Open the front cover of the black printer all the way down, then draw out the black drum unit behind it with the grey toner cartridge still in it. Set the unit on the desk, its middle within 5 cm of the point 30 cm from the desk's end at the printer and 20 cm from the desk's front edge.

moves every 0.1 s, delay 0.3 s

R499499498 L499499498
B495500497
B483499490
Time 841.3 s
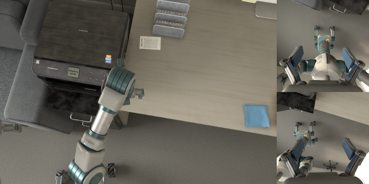C576 R486719300500600499599500514096e459702235 L380720269500600499599500515096e332703218

B468498480
B456497472
B448497468
B447498467
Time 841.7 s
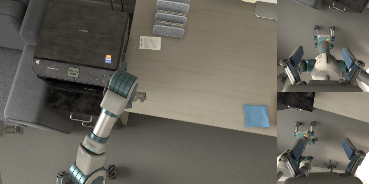C576 R489719295500600498599500512096e460702231 L382721266500600499599500513096e333703216

L499500501 B452498470
B462498476
B476499485
hold
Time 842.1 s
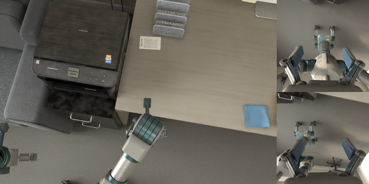C576 R507719263500600500600500503096e470702205 L398719244499600500600501503096e342703201

R496499503
hold
hold
hold
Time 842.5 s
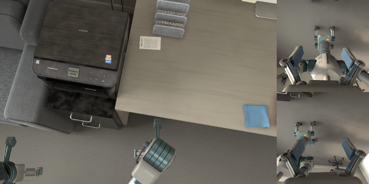C576 R512719251500600500600500499096e474702192 L402720236499600500600501499096e346703194

hold
hold
hold
hold
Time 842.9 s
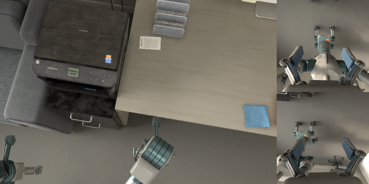C576 R512718252500600499600500499096e474702192 L402720237499600499600501499096e346703194

hold
R501500500497499492500
R504502503493498483500e482515523
R506502505487497475500e476523531
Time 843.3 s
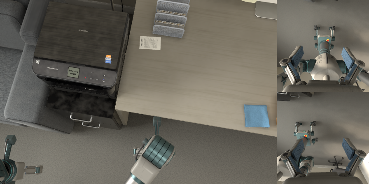C576 R512719252500600499600500499096e475702192 L402720237499600499600501499096e347703194

R509502506483496470500
R511501505479496469500
R511501505476497469500
R511501506474499470500
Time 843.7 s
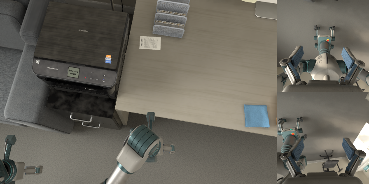C576 R515720254527595486596473505096e468707198 L402720237499600499600501499096e346703194

R509501506472500472500
R507500506470502474500
R505500505469504475500
R502500505468506477500
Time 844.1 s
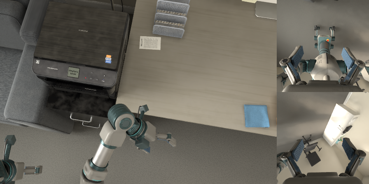C576 R520721257565565459576439524096e459719210 L402720237499600499600501499096e346703194

R499501505467508478500e504543523
R497501505467511479500
R494502505468512480500
R490504506468514481500
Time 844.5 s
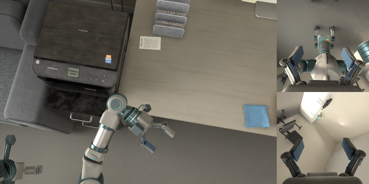C576 R521722260576514436555434550096e456736221 L402720237499600499600501499096e346703194

R485505507468515481500
R481506508468517483500e500543508
R477507510467518485500e495540505
R473509511468519486500e491540502
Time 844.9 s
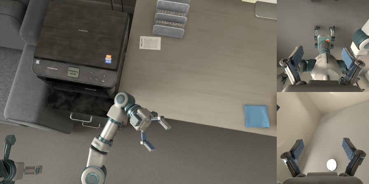C576 R518723263559461429549447570096e456754228 L402720237499600499600501499096e346703194

R469512513469520486500e489548499
R465514515470522486500e490558495
R462515517471523486500e491563490
R460516517472524486500e493563486
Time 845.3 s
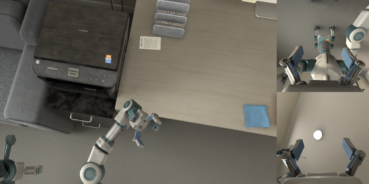C576 R508727268529421446559470575096e451771229 L402720237499600499600501500096e346703194

R458518518473524485500e495562481
R457519519474525484500e499561477
R459519519477524484500e505556475
R474513511486515490500e515544481
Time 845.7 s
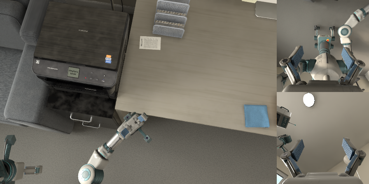C576 R492734276497402481578486560096e445796225 L402720237499600499600501499096e346703194

R491504503495506496500e525532488
Re531525493
R500499499e533520493
Re533517493
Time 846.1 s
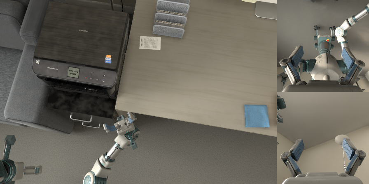C576 R478741282478403511590484541096e446819215 L402720237500600499600500499096e346703194

Re533514494
Re534511494
Re534508495
Re533505495
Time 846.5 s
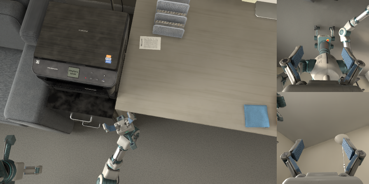C576 R478741282478403511590484541096e459828212 L402720237500600499600500499096e346703194

R494502502497503498460e529506493
R476511511489513491460e517512487
R458521520482523485460e507518481
R450525524480526482460e504516482
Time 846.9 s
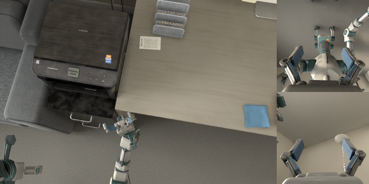C576 R478741282477403512590484541096e474833209 L402720237499600499600501499096e346703194

R449526526480526481472e509511486
R450527526480526480500
R450527526480526478500
R451526524481525477500e555469515
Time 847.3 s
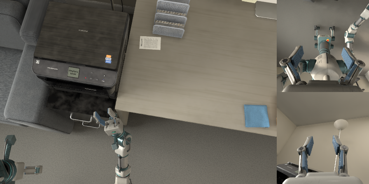C576 R460751291466417544594471516045e479839202 L402720237499600499600501499096e346703194

R454527522480523476500e550453527
R457530522478522475500e530446534
R459531523477521474500
R461529520476519473500
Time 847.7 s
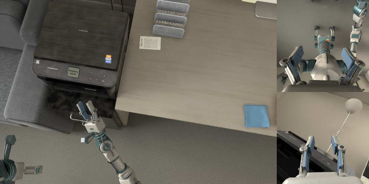C576 R438763302467445577582443495045e493835203 L402720237499600499600501499096e346703194

R462527518475517472500
R464524516475515472500
R467523515475514474500
R470521514474513475500
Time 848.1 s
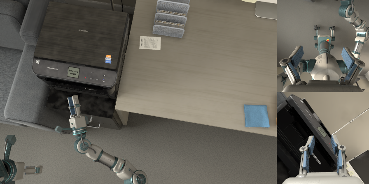C576 R421777312480486597552415498045e497815217 L402720237499600499600501499096e346703194

R474518512476511477500
R481512508480509483500
R488507505486506489500
R494501501493503495500
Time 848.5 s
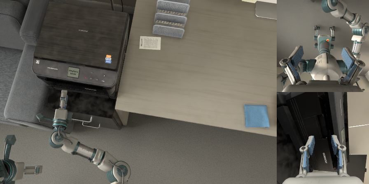C576 R408789319502526597518405525045e476799228 L402720237499600499600501499096e346703194

R498498499
hold
hold
hold
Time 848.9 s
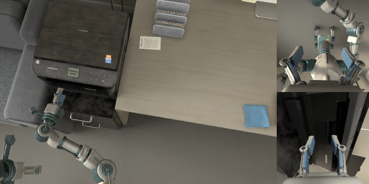C576 R403793321515540590506409540045e461790230 L401720237500600499600500499096e346703194

hold
R501497498
R502496498
R502496498
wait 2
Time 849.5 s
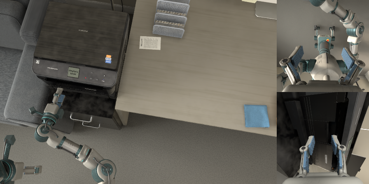C576 R403792321514540590506409540045e461790230 L401720237500600499600500499096e346703194

R503503509
R506507518500499500500
R506508520
R504507517 L501499499
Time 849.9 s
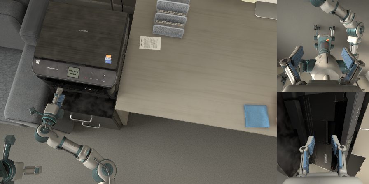C576 R403792321514540590506409540045e461790230 L401720237500600499600500499096e346703194

R502505511500500500500
R501505505
R501505501
R501504499
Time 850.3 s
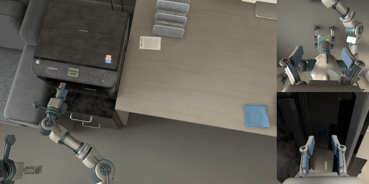C576 R405796329514541590506409540045e458789229 L401720237500600499600500499096e346703194

R500505495
R500506490
R498508483e508508499
R497512478
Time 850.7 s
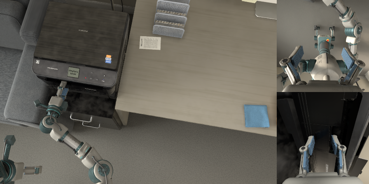C576 R405798331514540591506408540046e457790229 L401720237500600499600500499096e346703194

R497516476
R497518476
R497522478
R498525481
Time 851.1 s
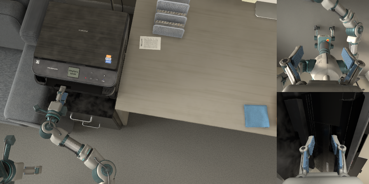C576 R404800324514540591506408539045e461793229 L401720237500600499600500499096e346703194

R498527483
R498523483
R501508480
R504489479
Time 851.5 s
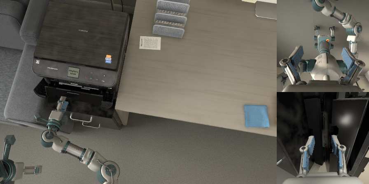C576 R403810315514541590506409540045e464801227 L401720237500600499600500499096e346703194

R510469486e512488505
R515454496500500500485
R521449505
R523452512501500500500
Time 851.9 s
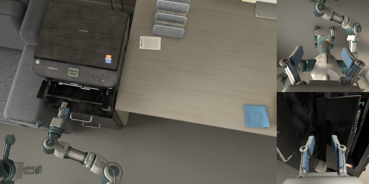C576 R403815307514540590506409540045e468806226 L401720237500600499600500499096e346703194

R523463521502500500500
R522478528503500499500
R518493530503500499500
R513502528503500500500
